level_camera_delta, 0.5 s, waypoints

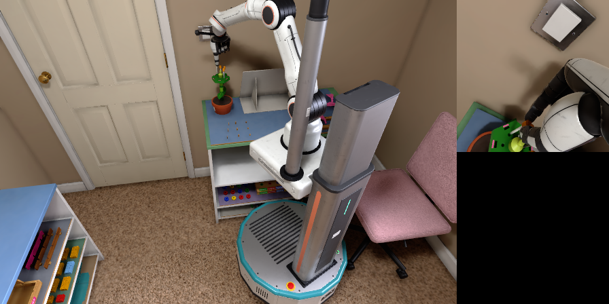R -91 684 1541, -2 100 0, -5 0 100, 0, tips 21 50 176, 23 79 178, 9 63 92, -15 60 81, -31 59 74. Base. Camera 1766, -2 67 74, 100 4 0

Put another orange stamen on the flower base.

R501519503500500500500t501507498i501493498m500500500r500500500l501500500 B500500500
